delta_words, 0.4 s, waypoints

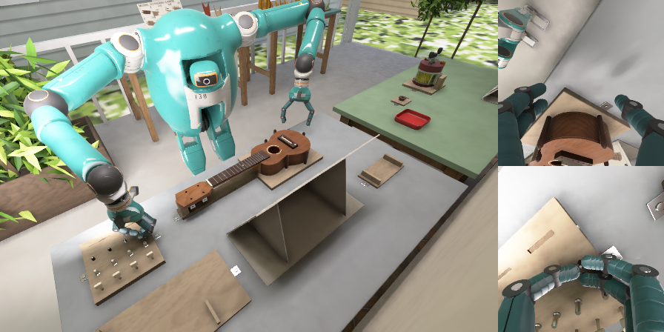R -348 631 389, 0 100 0, 100 0 4, 0, tips 0 -10 131, 12 9 132, -12 5 131. L 191 587 918, -8 96 -27, 95 0 -30, 89, tips 0 54 145, 12 -53 147, -12 -53 147. Base. Camera 646, -2 68 73, 100 3 0

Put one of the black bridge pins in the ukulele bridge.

R up 2 close 1t500502497i500497498m500500498 L right 0 close 1t500500500i500500500m500500500
